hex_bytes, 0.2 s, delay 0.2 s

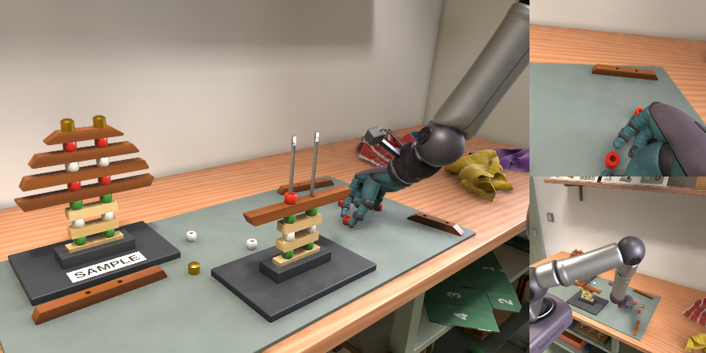R 186 368 820, -42 91 -7, -17 0 99, 17, tips 15 25 124, 15 69 126, 7 44 74, -10 40 66, -21 39 59. Base. Camera 394, 1 33 94, 100 -4 0

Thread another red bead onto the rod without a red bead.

800800800800800800E038018498008017AE800800800800800800800800800800800800800
